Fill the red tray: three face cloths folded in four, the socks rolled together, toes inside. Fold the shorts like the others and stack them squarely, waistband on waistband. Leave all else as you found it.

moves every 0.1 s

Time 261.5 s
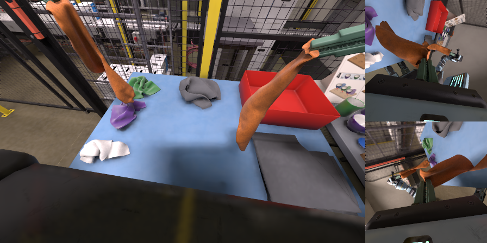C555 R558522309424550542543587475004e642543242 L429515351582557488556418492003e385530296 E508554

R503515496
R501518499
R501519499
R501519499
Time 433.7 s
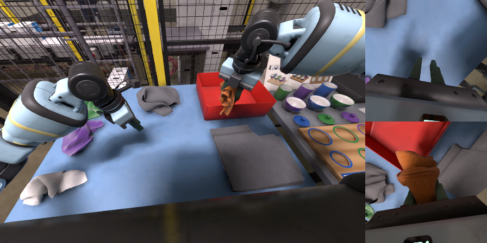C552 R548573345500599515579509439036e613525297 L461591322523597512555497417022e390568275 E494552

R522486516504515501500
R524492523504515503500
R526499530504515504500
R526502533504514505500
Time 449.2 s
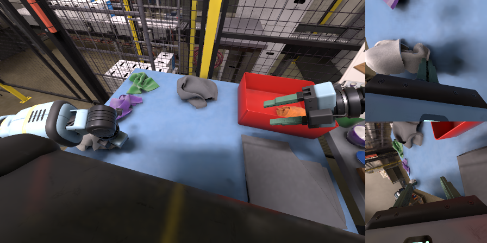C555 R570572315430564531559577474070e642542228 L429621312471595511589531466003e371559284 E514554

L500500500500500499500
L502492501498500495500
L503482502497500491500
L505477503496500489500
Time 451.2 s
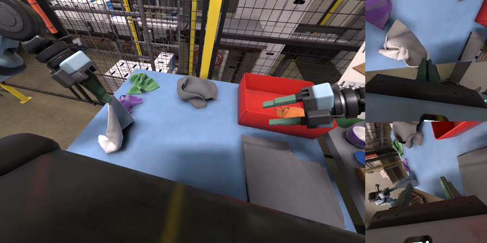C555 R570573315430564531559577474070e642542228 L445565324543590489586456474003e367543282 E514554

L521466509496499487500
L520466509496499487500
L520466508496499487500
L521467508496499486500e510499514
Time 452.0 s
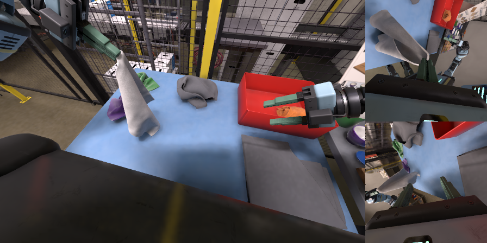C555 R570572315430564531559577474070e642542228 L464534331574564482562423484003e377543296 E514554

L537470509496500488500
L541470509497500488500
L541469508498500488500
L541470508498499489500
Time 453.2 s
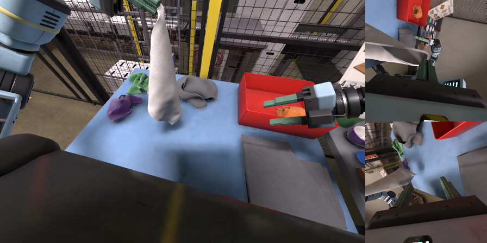C555 R570572315430564531559577474070e642542228 L490515337588542478541409490003e397542312 E514554

hold
hold
hold
hold
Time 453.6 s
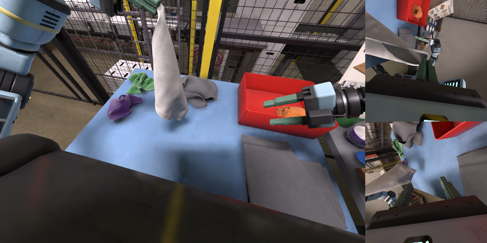C555 R570572315430564531559577474070e642542228 L490515337588542478541409490003e397542312 E514554

hold
hold
hold
hold
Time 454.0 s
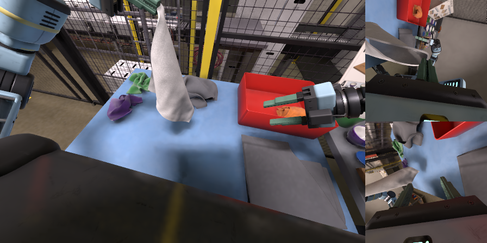C555 R570572315430564531559577474070e642542228 L490515337588542478541409490003e397542312 E514554

hold
hold
hold
hold
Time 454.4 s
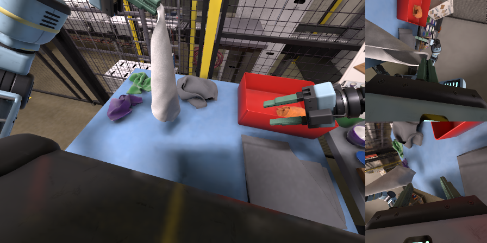C555 R570572315430564531559577474070e642542228 L490515337588542478541409490003e397542312 E514554

hold
hold
hold
hold
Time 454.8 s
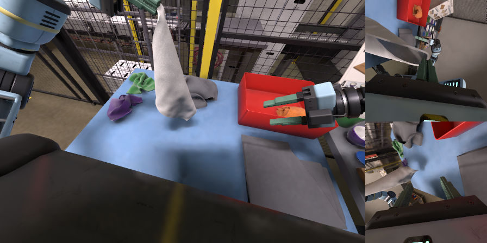C555 R570572315430564531559577474070e642542228 L490515337588542478541409490003e397542312 E514554

hold
hold
hold
hold
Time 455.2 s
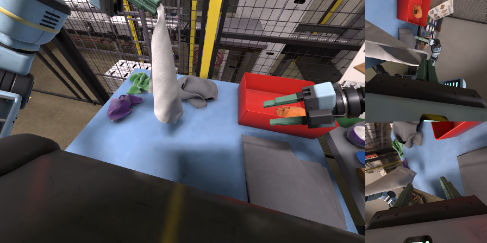C555 R570572315430564531559577474070e642542228 L490515337588542478541409490003e397542312 E514554

hold
hold
hold
hold
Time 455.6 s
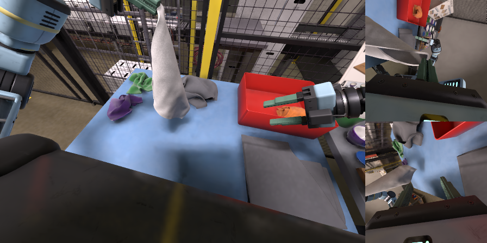C555 R570572315430564531559577474070e642542228 L490515337588542478541409490003e397542312 E514554

hold
hold
hold
hold
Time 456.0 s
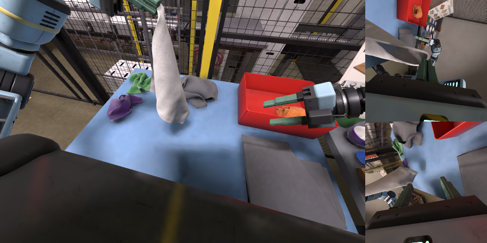C555 R570572315430564531559577474070e642542228 L490515337588542478541409490003e397542312 E514554

hold
hold
hold
hold
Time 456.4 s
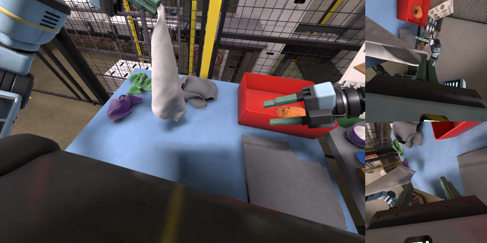C555 R570572315430564531559577474070e642542228 L490515337588542478541409490003e397542312 E514554

hold
hold
hold
hold
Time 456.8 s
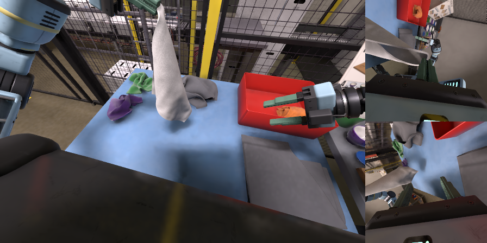C555 R570572315430564531559577474070e642542228 L490515337588542478541409490003e397542312 E514554

R498500500497501502500 L500500501507503498500
R496500500494503504500 L499500501514507497500
R496500500494504505500 L499500501516508497500e502499501
R496500500494504505500 L499499501516508497500
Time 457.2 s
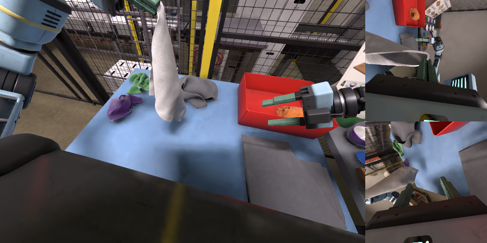C555 R568572315428562530553578465070e642542229 L490515338587543478535412468003e398542312 E514554

R496500500494503505500 L498499501516509497500
R496501500493503505500 L499500501516509497500
R496500500493504505500 L499500502517508496500
R495500500494504505500 L499500502517508496500
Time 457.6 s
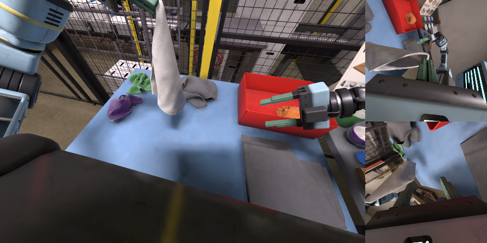C555 R566572315425560528545577455070e641543230 L489515338587544477525422443003e400543313 E514554

R495500499494503505500 L499500501516508497500
R496500500494503505500 L499500501516509497500
R496500501494504504500 L499500501516509497500
R496500500493504505500 L499500501516508497500
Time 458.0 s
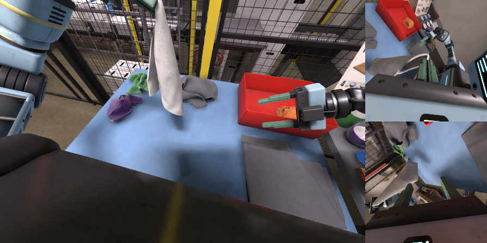C555 R564572315422557526536575445070e641544231 L489515339585546476513437423003e402544314 E514554

R496499500493503505500 L499499502516508497500
R496500500494503505500 L498499502517508497500
R496500500494504505500 L499500501517508496500
R496500500494504505500 L499500501516508496500e500500500
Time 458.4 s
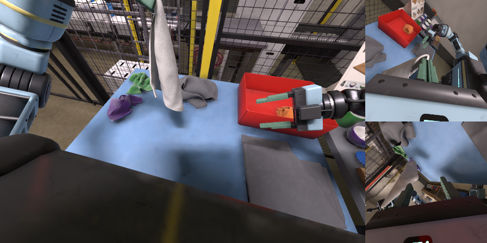C555 R563572315419553525527572436070e641545232 L488514339585547478499458409003e404545315 E514554

R496500500494503504500 L499500501516509497500
R495500500494503504500 L498500501516508497500
R496500500493504505500 L499500501516508497500
R496500500493504505500e500498501 L499500501516508497500
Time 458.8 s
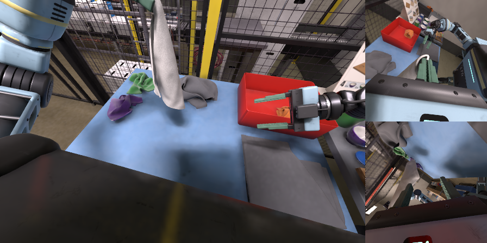C555 R561572315417550524519566428070e641545232 L488514340584549478485482403003e405545315 E514554

R496500500494504505500 L499500502516509497500
R496500500494503505500 L499500502517509497500
R496500500493503505500 L499499501516509496500
R495500499492503504500 L499500501515509496500
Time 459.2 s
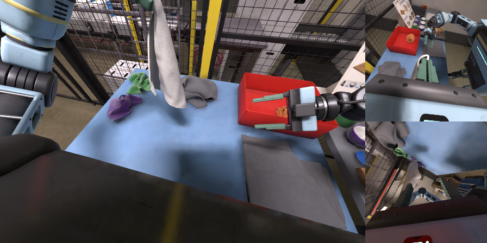C555 R559572315414546524510560420070e640545233 L487514340584550478471507404003e407546316 E514554

R495500499492503504500 L499500501515509497500
R496500500493503504500 L499500501516509497500
R496500500493503504500 L499500501516510497500
R496500500492503504500 L500500501515510497500
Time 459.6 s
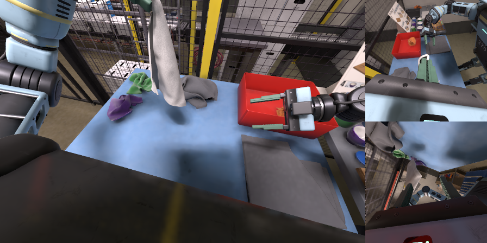C555 R557572315413543523503550414070e640546233 L487514341583551478458530414003e409546317 E514554

R496500500492503504500 L500499501515510497500
R496500500492504504500 L499500502516510497500e502498501
R496500500493504504500 L499500502516509497500
R496500500493503504500 L499500501515509497500
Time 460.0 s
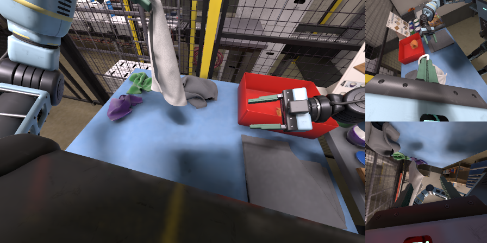C555 R555572315411541523495540408070e640546234 L486514342582553478449551431003e410546318 E514554

R495500500492503504500 L500500501515510497500
R496500500492503504500 L500500501516510497500
R496500500493503504500 L499500501516510497500
R496500500493503504500 L499500501515510497500
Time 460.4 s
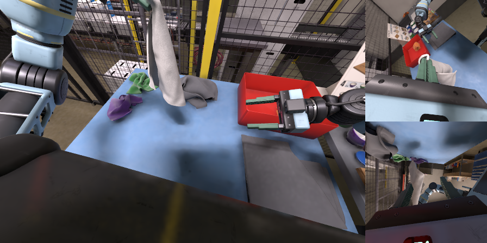C555 R553572315410538522488528405070e639547235 L486514342581555478442567454003e413546318 E514554

R495500500492503504500 L499500501515509496500
R496500500492503504500 L499500501516509496500
R496500500492503504500 L499500501516510497500
R496500500492504504500e500498501 L500500501515510497500e497495499
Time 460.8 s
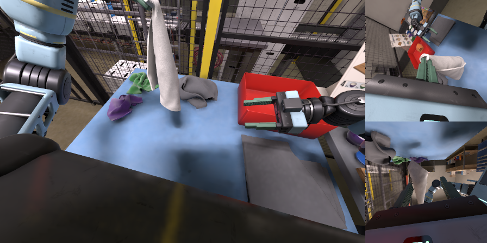C555 R551572315409535522482515403070e639547236 L486514343580556479441578480003e414546319 E514554

R496500500492504504500e500498501 L500500502515510497500e492492498
R496500500493503504500e500499501 L499500502516509497500
R495500500493503505500 L499500501516509497500
R496499500493503504500 L499499501514509497500
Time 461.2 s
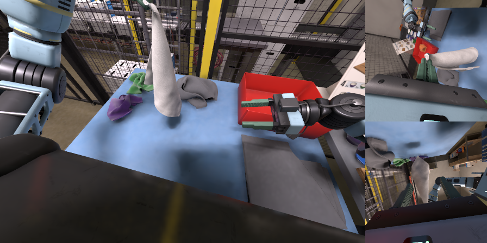C555 R549572315408531523477503403070e639547236 L485514343580557480443582508003e412544318 E514554

L500500501509506498500
R500500500499501501500 L500500500
hold
R500500500500500500500
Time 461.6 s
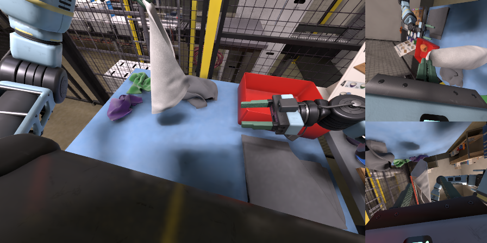C555 R549572315408531523475500403070e639547236 L485514343580557480445582514003e413545319 E514554

hold
hold
hold
hold
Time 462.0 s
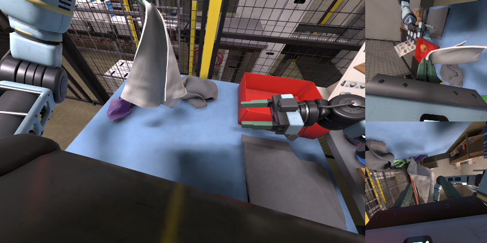C555 R549572315408531523476500403070e639547236 L485514343580557480445582514003e413545318 E514554

hold
R500499500
hold
hold
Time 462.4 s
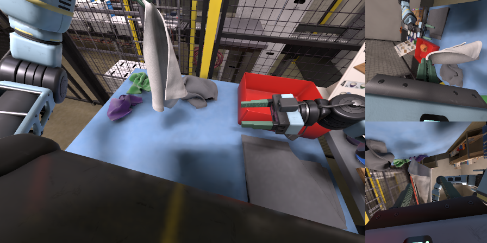C555 R549572315408531523476500403070e639547236 L485514343580557480445582514003e413545318 E514554

hold
hold
hold
hold
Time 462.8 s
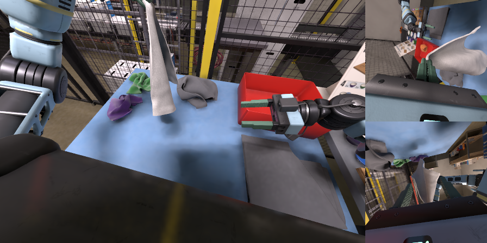C555 R549572315408531523476500403070e639547236 L485514343580557480445582514003e413545318 E514554

hold
hold
hold
hold
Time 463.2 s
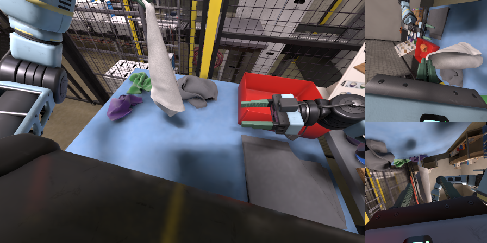C555 R549572315408531523476500403070e639547236 L485514343580557480445582514003e413545318 E514554

hold
hold
hold
hold
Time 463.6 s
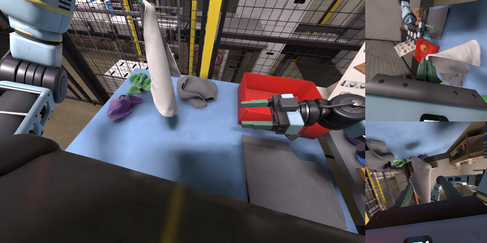C555 R549572315408531523476500403070e639547236 L485514343580557480445582514003e413545318 E514554

hold
hold
hold
hold
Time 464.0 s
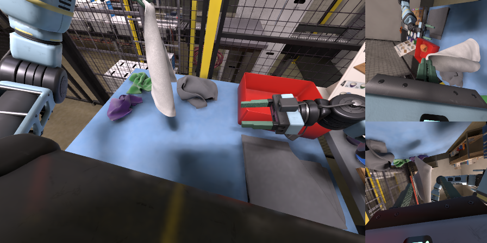C555 R549572315408531523476500403070e639547236 L485514343580557480445582514003e413545318 E514554

hold
hold
hold
hold
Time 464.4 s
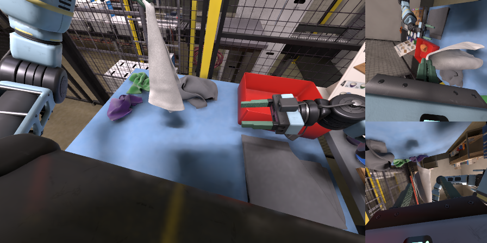C555 R549572315408531523476500403070e639547236 L485514343580557480445582514003e413545318 E514554

hold
hold
hold
hold
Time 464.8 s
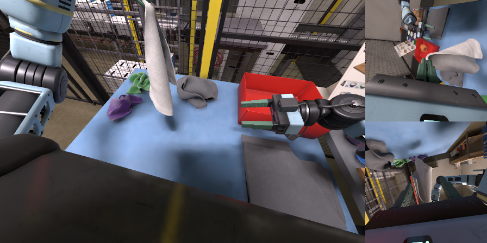C555 R549572315408531523476500403070e639547236 L485514343580557480445582514003e413545318 E514554

hold
hold
hold
hold
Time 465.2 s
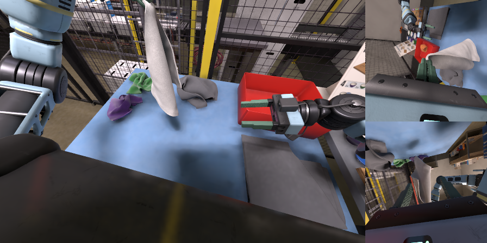C555 R549572315408531523476500403070e639547236 L485514343580557480445582514003e413545318 E514554

hold
hold
hold
hold
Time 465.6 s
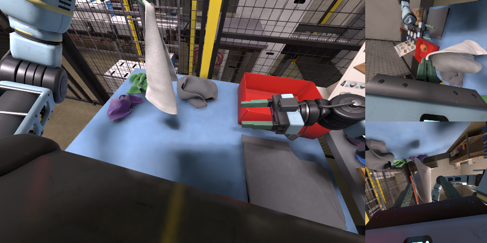C555 R549572315408531523476500403070e639547236 L485514343580557480445582514003e413545318 E514554

hold
hold
hold
hold
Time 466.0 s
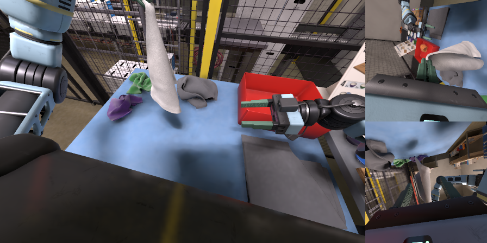C555 R549572315408531523476500403070e639547236 L485514343580557480445582514003e413545318 E514554

hold
hold
hold
hold
